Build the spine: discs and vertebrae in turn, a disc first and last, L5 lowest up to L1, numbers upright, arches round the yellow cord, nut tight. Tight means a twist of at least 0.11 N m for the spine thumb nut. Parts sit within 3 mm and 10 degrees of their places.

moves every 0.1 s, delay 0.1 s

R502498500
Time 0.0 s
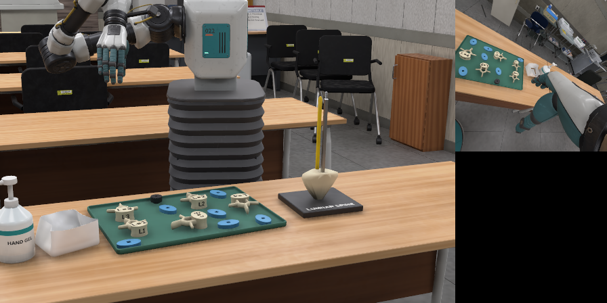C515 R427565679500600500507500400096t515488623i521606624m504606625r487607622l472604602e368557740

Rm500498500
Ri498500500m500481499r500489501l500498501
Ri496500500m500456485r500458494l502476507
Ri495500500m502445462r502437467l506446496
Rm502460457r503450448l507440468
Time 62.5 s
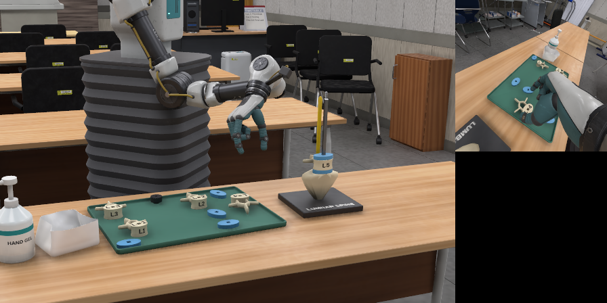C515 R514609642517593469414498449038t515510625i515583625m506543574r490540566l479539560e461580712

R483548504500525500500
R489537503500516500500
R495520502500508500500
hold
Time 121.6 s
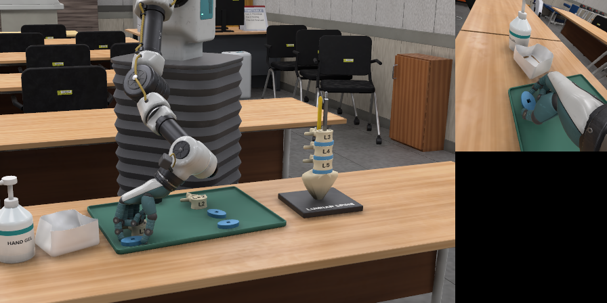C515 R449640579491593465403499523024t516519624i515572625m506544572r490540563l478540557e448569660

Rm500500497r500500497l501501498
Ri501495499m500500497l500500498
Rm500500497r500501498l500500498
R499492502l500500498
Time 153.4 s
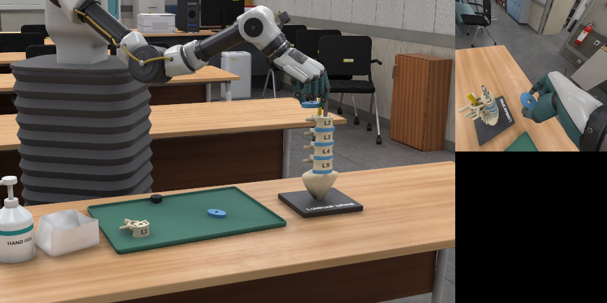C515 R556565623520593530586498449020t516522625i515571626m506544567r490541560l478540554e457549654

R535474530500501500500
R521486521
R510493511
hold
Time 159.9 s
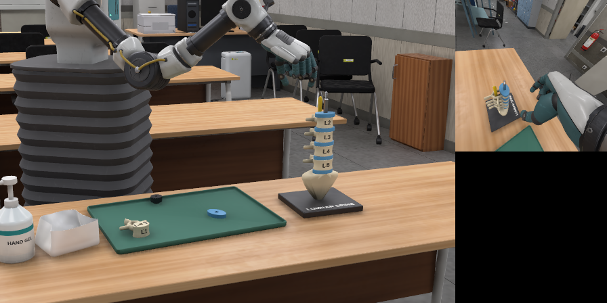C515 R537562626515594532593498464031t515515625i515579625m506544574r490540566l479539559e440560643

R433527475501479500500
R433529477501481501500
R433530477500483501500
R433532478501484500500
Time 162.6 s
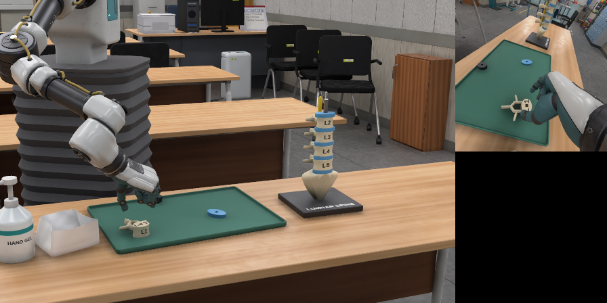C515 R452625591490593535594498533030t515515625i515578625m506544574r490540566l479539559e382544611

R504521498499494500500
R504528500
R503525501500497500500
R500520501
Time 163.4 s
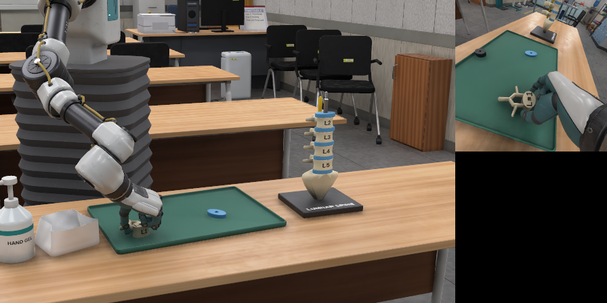C515 R453639590488593534592498539030t515515625i515578625m506544574r490540566l479539559e396557618

Rt500506500i500494500
Rt499512500i500488500
Rt499502500i500497500
Rt500505499i501496499m500500499r500500499l500500499
Rt501509498i501491498m500500497r500500497l500500497
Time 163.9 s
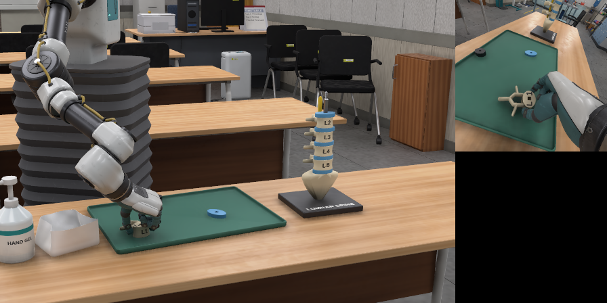C515 R453639590488593533592498539023t515520625i515573626m506544574r490540566l479539559e396556618

Rt501512498i501489498
Rt501510498m500500497r500500497l501500497
Rt501512498i501488498m500500497r500500497
Rm500500497l501501498
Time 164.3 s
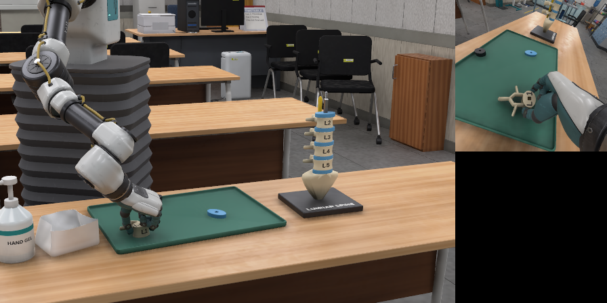C515 R453639590488593533592498538021t515522624i515572625m507544570r491540562l479539556e396556618

Rm500500497r500500497l500500498
hold
Rm500500497r499500497l500500498
hold
Rm500500497r500501498l500501498
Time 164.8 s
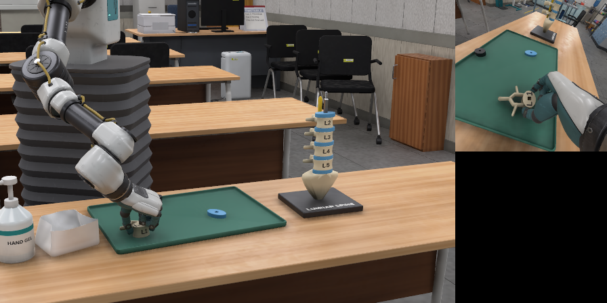C515 R453639590488593533592498538021t515522624i515572625m507544566r490540558l479540553e396556618

hold
hold
R499484502m500501499r499502499l500501499
R500470502
R505455504
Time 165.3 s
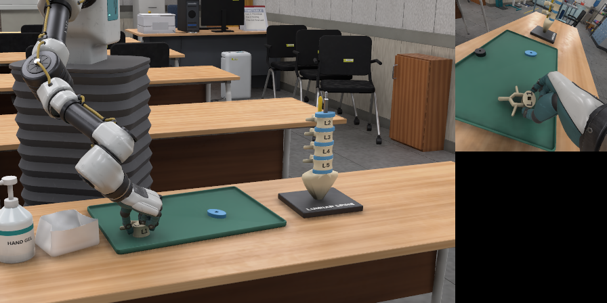C515 R453636590488593533592498538021t515522624i515572625m507544563r490541556l478541551e392554616

R514448508
R527442512
R537440515
R545440517501499500500
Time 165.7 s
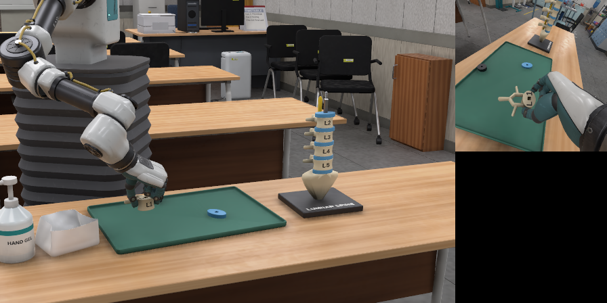C515 R459618593488594533592498539021t515522624i515571625m507545563r490542556l478541551e385543610

R548443518
R551444519
R552446519500500500500
R553447519
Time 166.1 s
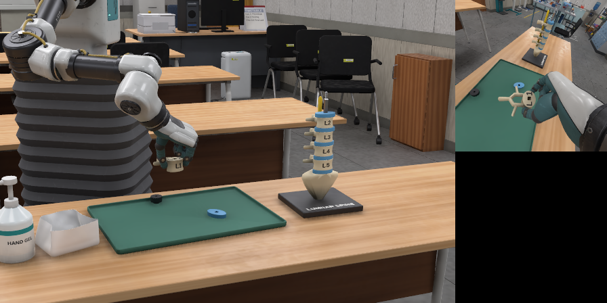C515 R477597599487593534592498539021t515522624i515571625m507545563r490542556l478541551e394543610

R555448519
R555450519500501500500
R556451520
R557452521500502500500
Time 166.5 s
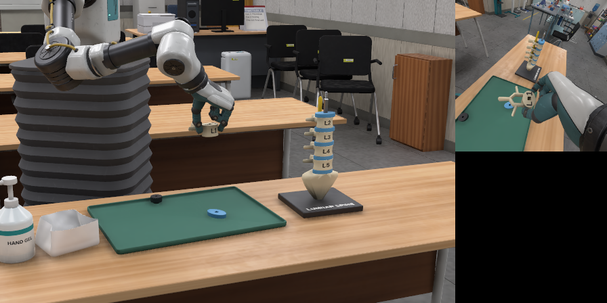C515 R497578606487593534592499539021t515522624i515571625m507545563r490542556l478541551e416549617

R557454522500503500500
R556458523499505500500
R553463523499506499500
R544473522499506499500
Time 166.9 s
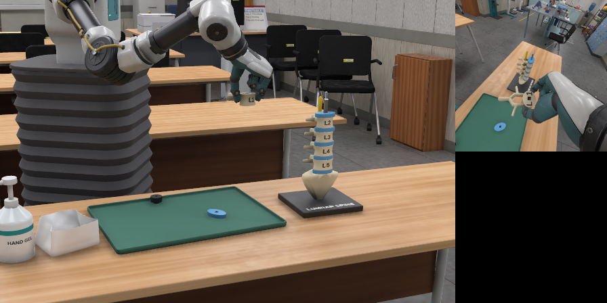C515 R518563615488593534594499535021t515522624i515571625m507545563r490542556l478541551e441545629

R532483517500505499500
R517492511
hold
hold
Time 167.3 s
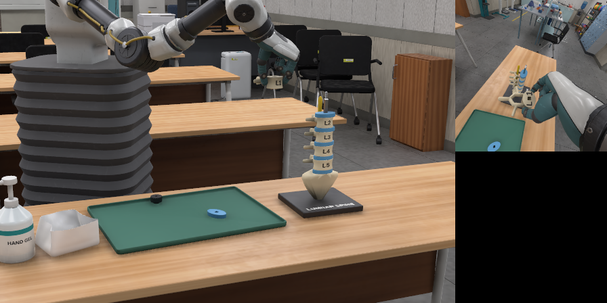C515 R530557621491593535595498530021t515522624i515571625m507545563r490542556l478541551e448542634

hold
hold
hold
R499499501
hold
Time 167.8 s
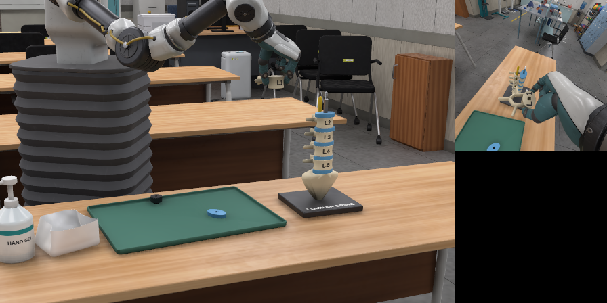C515 R530557620491593535595498530021t515522624i515571625m507545563r490542556l478541551e448542634

hold
hold
hold
B504504498
B510511494
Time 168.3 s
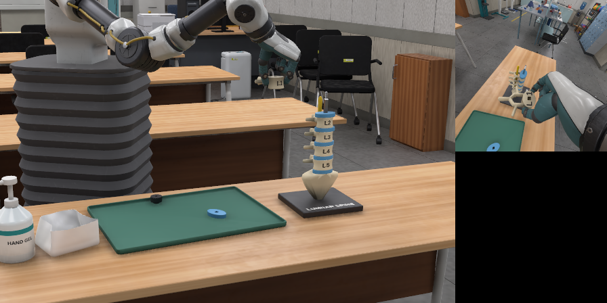C515 R529557620491593535595498530021t515522624i515571625m507545563r490542556l478541551e449542634

B518519489
B526527485
B533534481
B539540477
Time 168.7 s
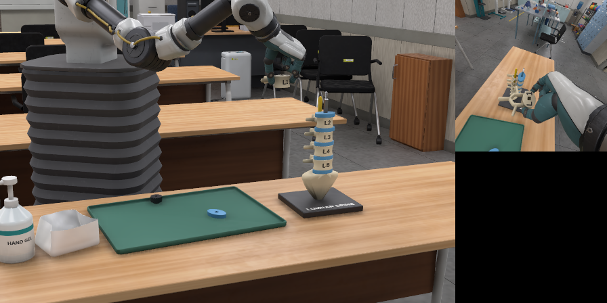C515 R536557623493593535597498526021t515522624i515571625m507545563r490542556l478541551e456542641

B543545474
B546548473
B548550472
B549550471
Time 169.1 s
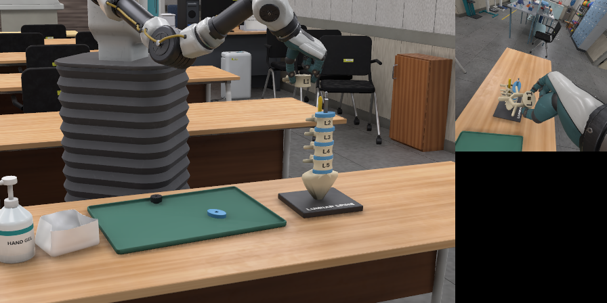C515 R550557629495593536598498518021t515522624i515571625m507545563r490542556l478541551e471542652

B549549471
B548549471
B545546474
B540542476
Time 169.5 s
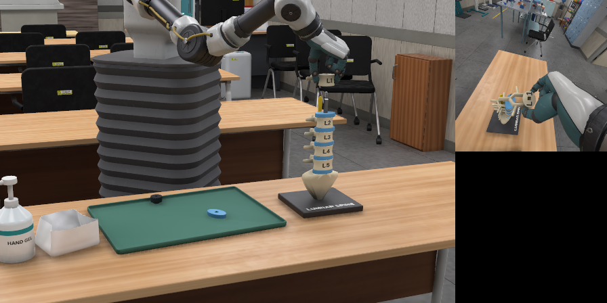C515 R564558633498593536599498510021t515522624i515571625m507545563r490542556l478541551e487542662

B535536479
B528529483
B521522488
B514515492
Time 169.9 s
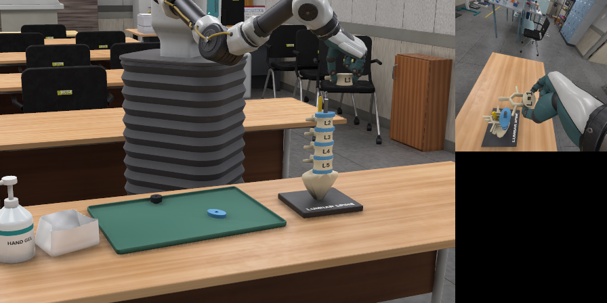C515 R573557635500593536600498505021t515522624i515571625m507545563r490542556l478541551e497542668

hold
hold
hold
hold
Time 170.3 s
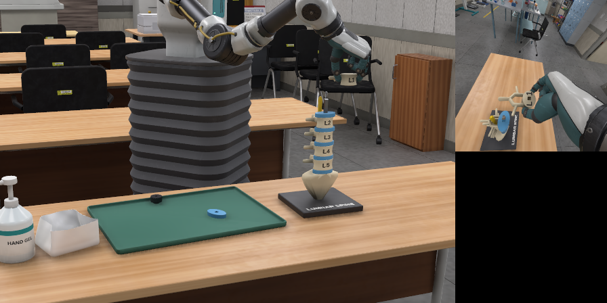C515 R573557635500593536600498505021t515522624i515571625m507545563r490542556l478541551e498542668

hold
hold
hold
hold
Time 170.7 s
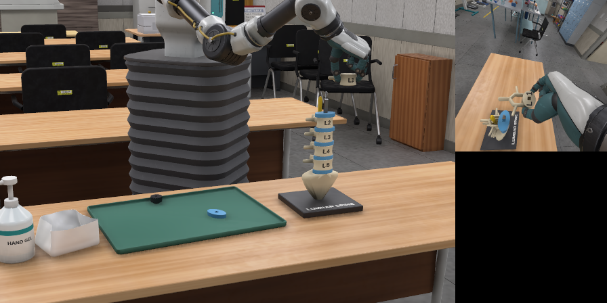C515 R574557635500593536600498505021t515522624i515571625m507545563r490542556l478541551e499542669

hold
R495499505
R491500509
R485502515
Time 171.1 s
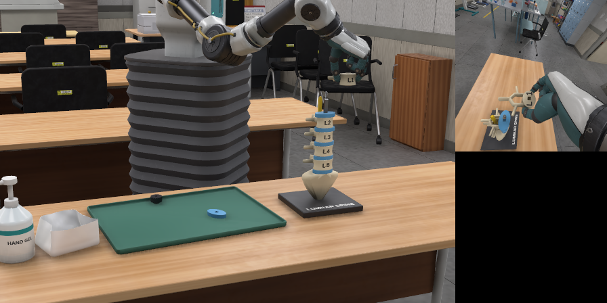C515 R573558636500593536600498505021t515522624i515571625m507545563r490542556l478541551e497543669

R481503519501500501500
R478505521
R479506520
R484506516501500500500
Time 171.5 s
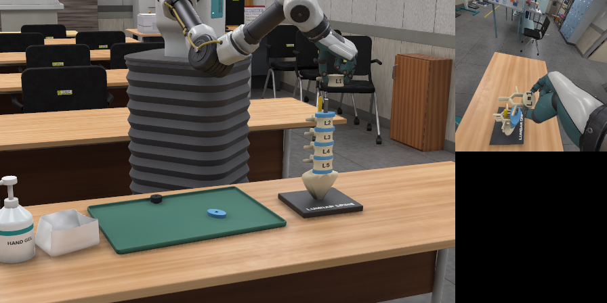C515 R565560643499593536600499505021t515522624i515571625m507545563r490542556l478541551e486551668

R490505511
R495505507
R498505503
R499506502
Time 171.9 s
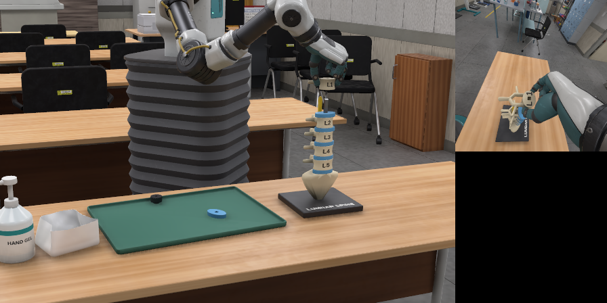C515 R563563645500593537600499505021t515522624i515571625m507545563r490542556l478541551e482554668

R499506501
R499507501t500512498r500501500l500501500
R499508501
R500509502
